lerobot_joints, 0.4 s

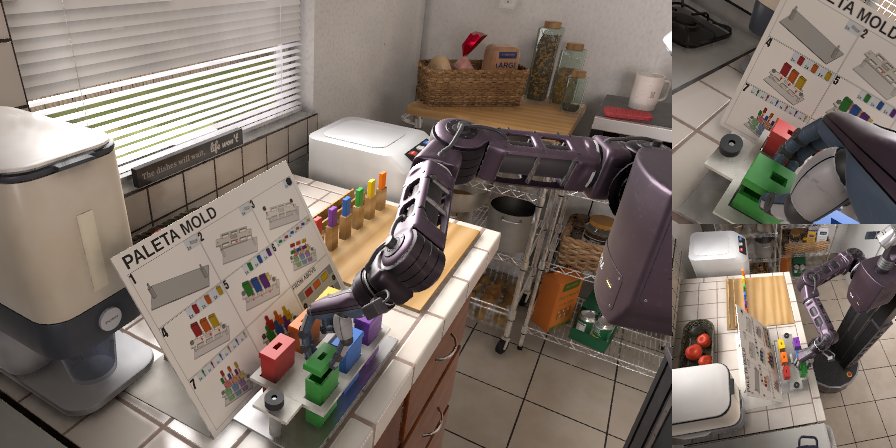R joints 96 -9 -104 84 58 -78 122, 504 196 127, 7 25 -97, 96 -28 0, 24, tips 13 20 104, 19 57 105, 4 57 105, -8 36 47, -18 35 43. Torso joints 728. Base. Camera 353 724 643, 22 -85 -48, -96 -27 3
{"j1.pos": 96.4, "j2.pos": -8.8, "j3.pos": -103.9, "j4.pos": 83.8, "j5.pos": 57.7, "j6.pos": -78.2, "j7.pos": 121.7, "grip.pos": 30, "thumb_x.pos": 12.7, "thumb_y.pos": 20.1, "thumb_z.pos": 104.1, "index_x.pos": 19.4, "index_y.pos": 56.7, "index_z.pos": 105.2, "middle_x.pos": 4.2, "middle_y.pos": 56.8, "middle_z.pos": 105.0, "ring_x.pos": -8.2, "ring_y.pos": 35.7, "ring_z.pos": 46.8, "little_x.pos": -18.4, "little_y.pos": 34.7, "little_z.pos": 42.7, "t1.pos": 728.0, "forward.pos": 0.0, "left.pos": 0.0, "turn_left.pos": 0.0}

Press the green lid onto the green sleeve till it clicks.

{"j1.pos": 96.2, "j2.pos": -8.8, "j3.pos": -104.2, "j4.pos": 84.1, "j5.pos": 57.0, "j6.pos": -78.0, "j7.pos": 122.1, "grip.pos": 12, "thumb_x.pos": 15.6, "thumb_y.pos": 49.7, "thumb_z.pos": 92.3, "index_x.pos": 17.7, "index_y.pos": 40.5, "index_z.pos": 100.0, "middle_x.pos": 4.2, "middle_y.pos": 41.9, "middle_z.pos": 98.9, "ring_x.pos": -8.3, "ring_y.pos": 35.0, "ring_z.pos": 47.5, "little_x.pos": -18.1, "little_y.pos": 34.8, "little_z.pos": 42.7, "t1.pos": 727.9, "forward.pos": 0.1, "left.pos": 0.1, "turn_left.pos": 0.0}
